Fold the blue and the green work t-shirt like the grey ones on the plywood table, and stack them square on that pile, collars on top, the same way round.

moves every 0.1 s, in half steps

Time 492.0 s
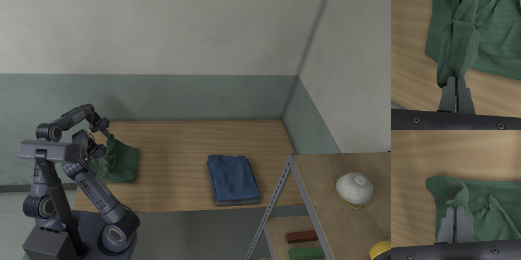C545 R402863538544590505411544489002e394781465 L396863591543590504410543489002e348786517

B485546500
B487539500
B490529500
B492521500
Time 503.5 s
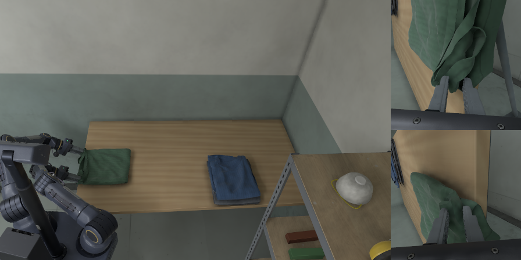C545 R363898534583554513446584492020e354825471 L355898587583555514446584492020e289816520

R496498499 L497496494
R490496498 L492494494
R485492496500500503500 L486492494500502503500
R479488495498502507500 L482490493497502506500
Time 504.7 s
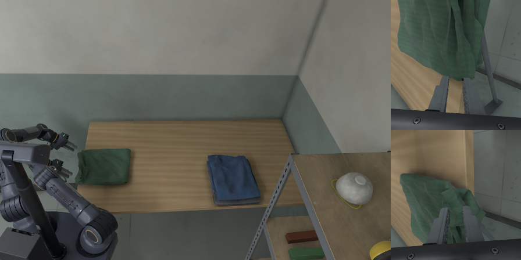C545 R352888533569572509429570491020e357815472 L346888585569572509429570491020e294801516

R499490499498500507500 L499488499
hold
hold
hold
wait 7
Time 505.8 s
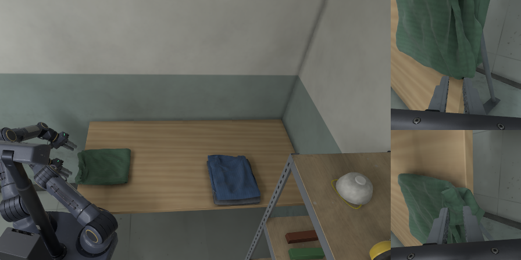C545 R352887533568573509428568490020e358813472 L346887585568573509428569490020e295799516

R503498497 L503498497 B500501500
R506498497 B500502499
R506498497 L506498497 B499503499
R506498497 L506498497 B499504498
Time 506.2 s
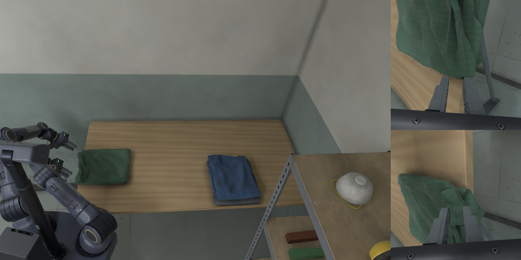C545 R352887533568573508428568491020e357812472 L346887585568573509428569491020e294799516

R507498496 L507498496 B499505498
R509498497500498500500 L509498497 B499505498
R511498497 L509498497 B499506498
R513498496 L510498496500498500500 B499507497
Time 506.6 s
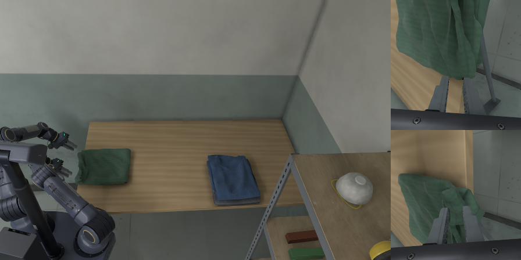C545 R352887533568573509428568490020e356811472 L346887585568573508428569491020e293799517

R514498497 L509498497 B498508496
R514498497501498501500 L510498496 B498508496
R514498497 L513496496500498500500 B498509496
R516498496500498500500 L514498497 B498510496
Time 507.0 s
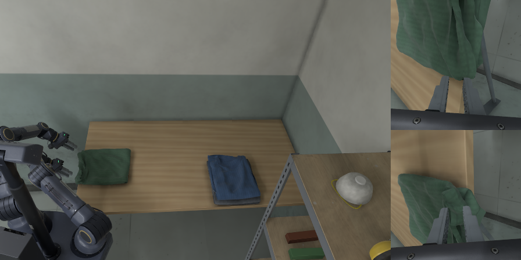C545 R353887533567573509427568491020e353808471 L346887585568573508428569491020e291799518

R516500496 L514498497 B498511496
R516498496500498500500 L513498496500498500500 B498511496
R517498497 L514498495 B498511495
R521498496500498500500 L517498495501498501500 B497512494
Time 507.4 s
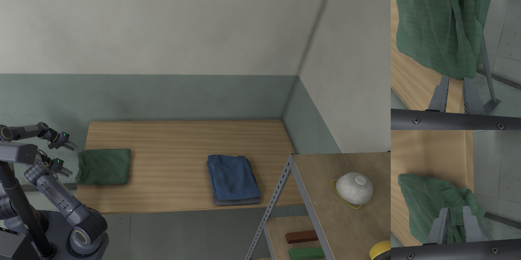C545 R353887533568573508427568491020e350805471 L346887585568573508428569491020e289798519

R521498496 L516498496501498501500 B497513494
R521498496500498500500 L516496496500498500500 B497514495
R521498496500496500500 L517498497500498500500 B497514495
R521498496 L518498496500496500500 B497514494
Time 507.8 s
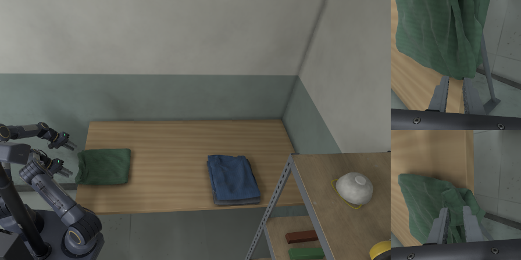C545 R353887533568573509427568490020e346802470 L346888585568573508428568491020e286797520

R524498496 L520498495 B497515493
R524498496500498500500 L518498496500498500500 B497516493
R523500497 L518498496500498500500 B497516493
R524498496500496500500 L520498495500498500500 B497516493
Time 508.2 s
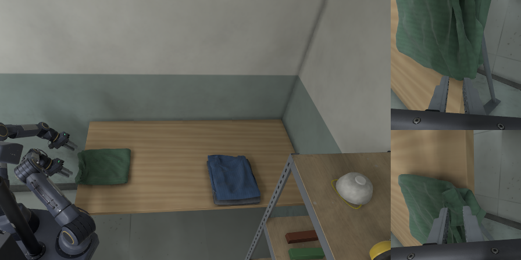C545 R353887533568573508427568491020e341799470 L347887585568573508428568491020e283797522

R527498496 L520498495500498500500 B497516493
R526498495 L520498495500496500500 B496516493
R526498495500498500500 L521498496 B496517493
R526498495501496499500 L520496495501498501500 B496518493
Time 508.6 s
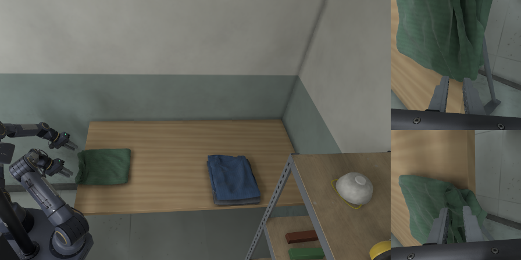C545 R353887533568573508427568491020e336796470 L347887585568573508428568491020e280796524

R524498496 L520498495501496501500 B497517493
R525498498500498500500 L523498495 B497517493
R528498498501498501500 L523498495500498500500 B497517493
R527500496501496501500 L521498496500498500500 B496518492
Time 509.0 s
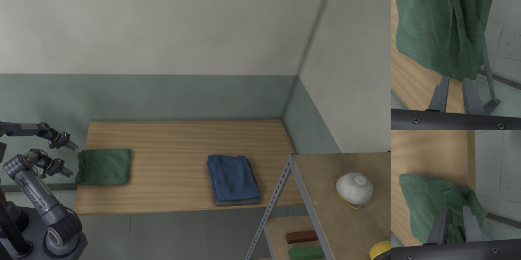C545 R354887533568573509427568491020e331794470 L347887585567573508427568491020e277795527

R526500495 L520498495500496500500 B496518492
R526498495500498500500 L520498495 B496517493
R527498496500496500500 L520498495500498500500 B497517493
R526498495 L521498496501496499500 B497517493
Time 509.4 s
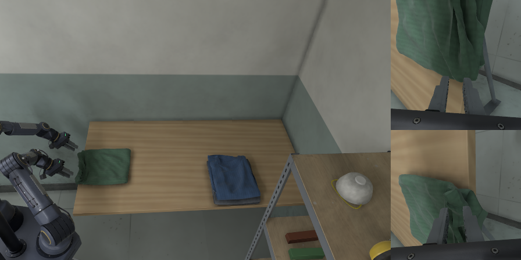C545 R354887533568573509427568491020e326792471 L347887585568573508427568491020e274795529

R524498496500498500500 L521498496 B497517493
R524498496500498500500 L520498495500498500500 B496517493
R524498496500498500500 L518498496500498500500 B496516493
R526498495500498500500 L520498495500498500500 B497516493
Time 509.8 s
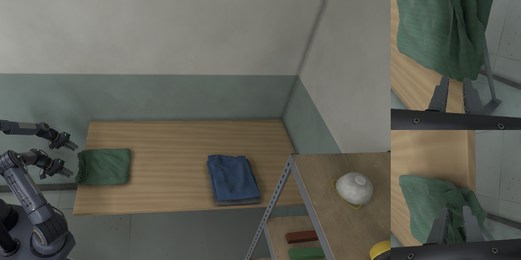C545 R354887533568573508427568491020e321790472 L347887585568573508428568491020e271795531

R524498496500496500500 L520498495500498500500 B497515493
R524500496 L518500496500496500500 B497515493
R521500496500498500500 L517498495 B497515494
R521498496500498500500 L518496493500498500500 B497515494
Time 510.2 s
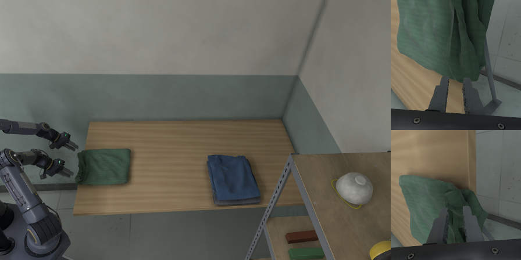C545 R354887533568573508427568491020e317788473 L348887584568573508428568491020e269795533

R521498496 L517498495500498500500 B497515494
R520498495500498500500 L514498497 B497513494
R518498496 L516498496501498501500 B498513495
R518498496500498500500 L516498496501498501500 B498512495
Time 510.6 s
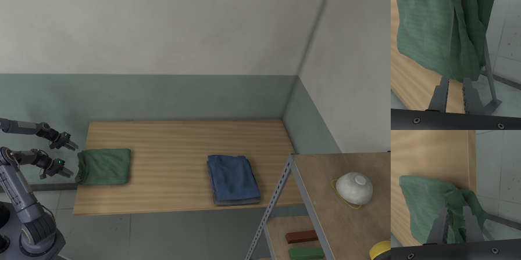C545 R354887533568573508427568491020e314787474 L348887584568573508427568491020e267795535

R517498497 L513498496500498500500 B498511495
R517500497503498500500 L513500496 B497511495
R516498496 L514498495500498500500 B497511496
R514498495500498500500 L513498496 B498510496
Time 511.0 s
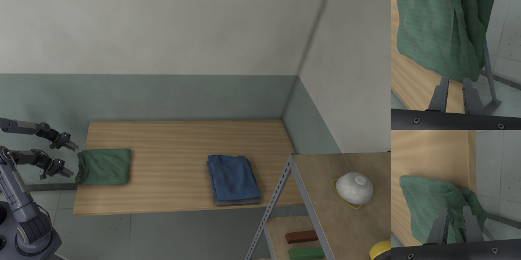C545 R354887533568573508427568492020e310786475 L348887584568573508427568491020e266795536

R513498496 L510498496500498500500 B499509496
R514500497500498500500 L511500497 B499508496
R511500497 L509498497 B498507497
R513498496500498500500 L510496496 B498507498
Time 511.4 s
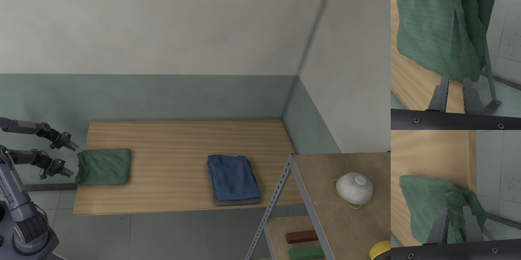C545 R354887533568573508427568491020e308786476 L348887584568573507427568491020e265795537

R510498496 L507496496501498499500 B499506498
R509498497 L506498497 B499505498
L506500497 B499504498
R506498497 L504498496 B499503498
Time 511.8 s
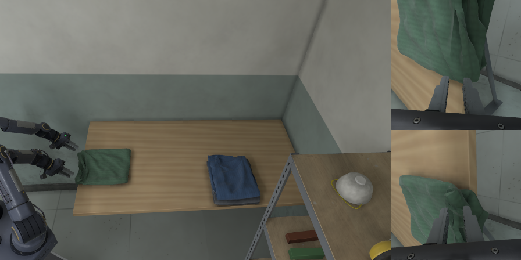C545 R354887533568573508427568491020e307785476 L348887584568573508428569491020e264795538

L503498497 B499503499
R503500497 L503498497
hold
hold
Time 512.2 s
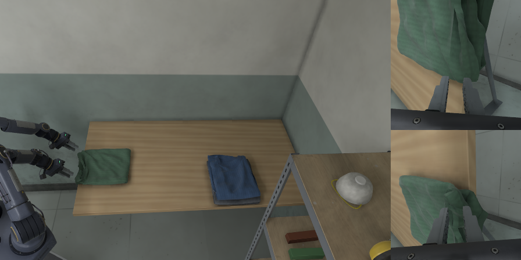C545 R354887533568573508427568491020e306785476 L348887584568573508428569491020e263795538

R503498497
L501498499
hold
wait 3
Re520494509
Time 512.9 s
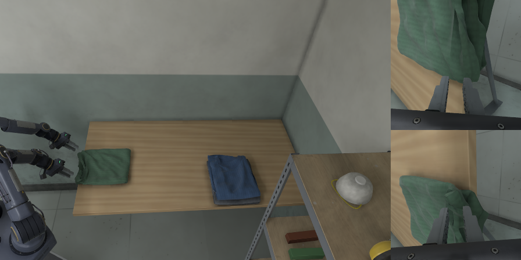C545 R354887533568573508427568491020e306785476 L348887584568573508428569491020e263795538

Re532488513
R500500497500500497540 L499500499500500497540
R494502497502498493540e494508503 L493500498500500494540
R486502497503496489540 L485504496502502490540
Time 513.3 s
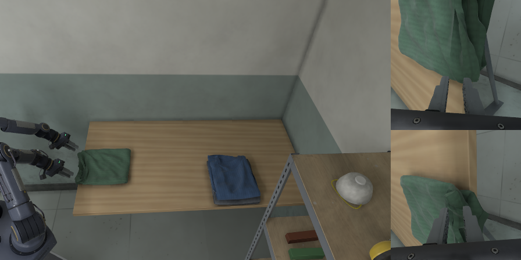C545 R354887533569572508429570491020e309785478 L348888584570571508429570491026e261796539

R483504497503496486540 L482504495502502484540
R482508498503496480540 L479508498503500480540
R479512498503494477540 L479510498505500479540
R479512498503494477540 L480512497503502477540
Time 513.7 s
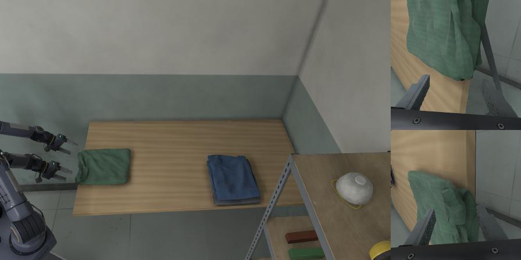C545 R350889533578561513440579490067e299792477 L343890584578561509439579494083e248804543

R483514497503496477540 L482512495502502476527
R486516497505496476528 L485514496502502476500
R489516497506496477500 L489516497503500477500
R492518497506496477500 L493516498503500477500
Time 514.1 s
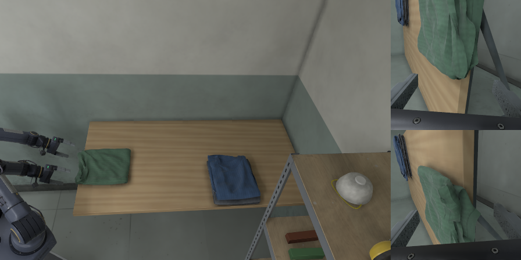C545 R346893533587547517454588491110e289803475 L340893584588547509453588496110e234819545

R496520496505496476500 L494518497502500476500
R496522499505496476500 L494520497502500476500
R497522497506498477500 L497522497502500476500
R497524497506498477500e490558510 L497524497502500476500
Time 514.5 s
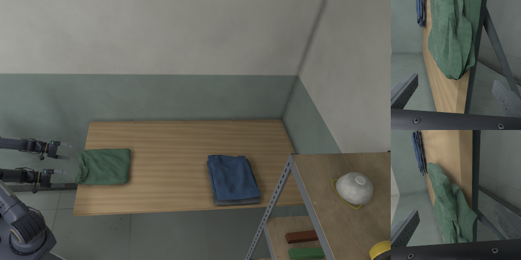C545 R345897532593532520469595493110e282817474 L339897584594533509467594497110e226837545

R499524499505498479500e501552518 L497524497503500477500
R501520499503498483500e507538518 L499520499503500483500
R500516497504498487500e505532514 L500516497502500487500
R500510497503500492500 L500508497502500490500
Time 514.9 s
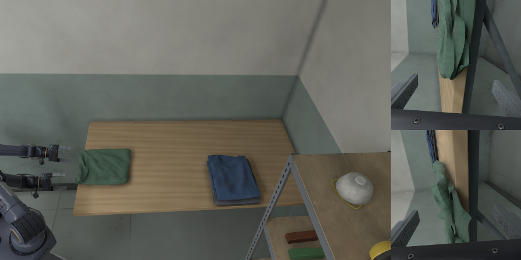C545 R345902532596518522483598496110e283826477 L338902584598518509482598498110e224852542

hold
hold
L501498499
hold
R501498499500500503500 L503498497
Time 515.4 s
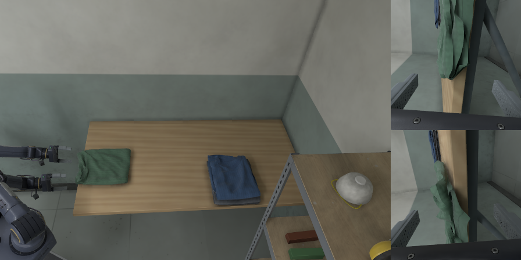C545 R345903532596515522485599497110e283828478 L338903584598515509485599499110e224854542

R504496499499500504500 L506498497
R506494500497500508500 L509500497
R510494502497500514500 L510500499
R511494503497500517500 L513500499
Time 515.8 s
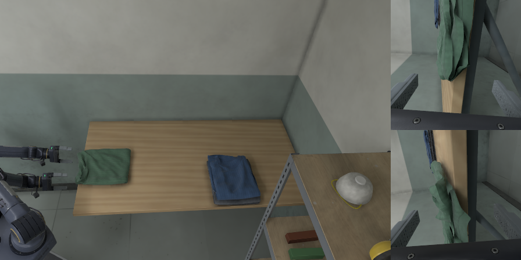C545 R345902533596520522481598495110e284823478 L339903584598515509485599499110e225854542

R514492503497502517500 L516500499
R518492505495502518500 L516500499
R523494503497502520500 L517500500
R524496502497502520500 L518502499
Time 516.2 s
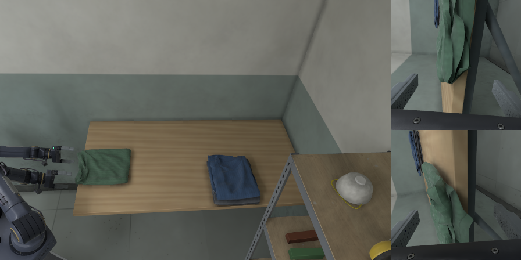C545 R349901534592534520466594493110e289814481 L342903584598515509485599499110e227855543

R527498502495502518500 L521502499
R530498502496500515500 L520500500
R530498502497500514500 L516500502
R530500502498502513500 L513502499
